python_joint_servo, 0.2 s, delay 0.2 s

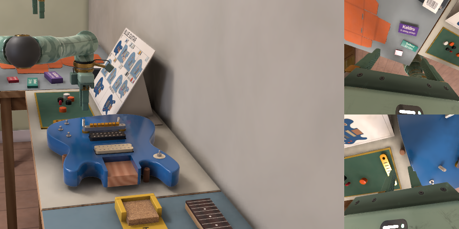R joints 118 65 -108 109 -117 101 20, 482 -338 87, 0 0 -100, -14 -99 0, 34. L joints 146 53 -112 94 163 -129 85, 489 320 293, 0 0 -100, 0 -100 0, 110. Torso joints 237. Base. Camera -8 -1820 627, 46 82 -34, 88 -47 7
right.servo_j([2.053, 1.133, -1.878, 1.909, -2.042, 1.771, 0.344])
right.gripper.move(0.034)
left.servo_j([2.551, 0.923, -1.947, 1.638, 2.837, -2.247, 1.487])
left.gripper.move(0.110)
torso.move(0.237)
base.move(0.000, 0.000, 0.000)

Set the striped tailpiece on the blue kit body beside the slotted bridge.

right.servo_j([1.922, 1.043, -1.850, 2.016, -2.077, 1.667, 0.581])
